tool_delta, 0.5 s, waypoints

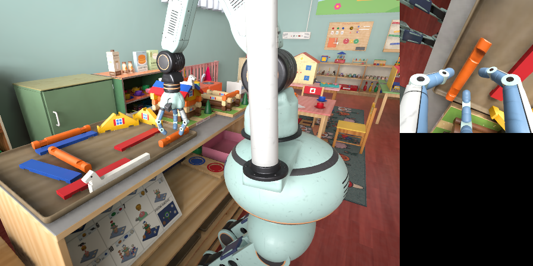R -98 330 798, 0 100 0, -84 0 55, 53, tips 0 -34 146, 30 17 146, -30 17 147. Base. Camera 1197, 0 40 92, 100 -1 0

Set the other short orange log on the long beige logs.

R500501522500500500499t500500500i500500500m500500500 B500500500
